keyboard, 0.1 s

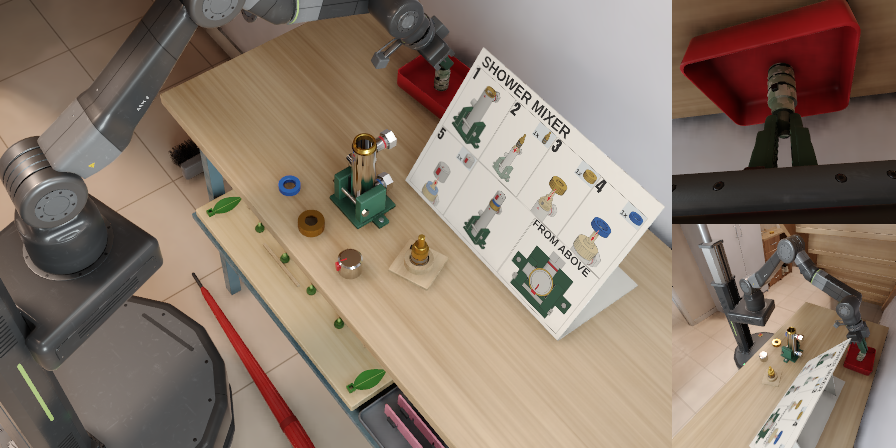R 211 1286 1322, 47 83 29, -53 0 85, 11. Camera 1368, 0 81 58, 100 0 0

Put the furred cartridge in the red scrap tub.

> f1 x11
